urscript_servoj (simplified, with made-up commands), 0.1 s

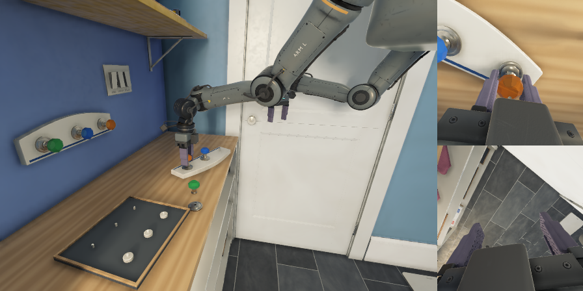R joints 21 -4 -10 83 1 -104 10, 543 -155 158, 0 0 -100, 0 -100 0, 94. L joints 36 -5 29 51 70 -68 128, 527 380 54, 0 0 -100, -62 78 0, 37. Torso joints 621. Base. Camera -170 708 405, 77 -53 -35, -56 -83 2
right: servoj([0.3677, -0.0639, -0.1704, 1.4418, 0.0088, -1.8147, 0.1734])
right: rq_move(0)
left: servoj([0.6334, -0.0945, 0.5072, 0.8941, 1.2299, -1.1841, 2.2356])
left: rq_move(155)
set_torso([0.621])
set_base([0.000, 0.000, 0.0000])

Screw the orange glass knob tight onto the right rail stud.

right: servoj([0.3669, -0.0637, -0.1704, 1.4428, 0.0088, -1.8151, 0.1734])
left: servoj([0.6080, -0.0803, 0.4563, 0.9068, 1.2003, -1.2289, 2.0912])
left: rq_move(182)
set_base([0.000, 0.000, 0.0001])
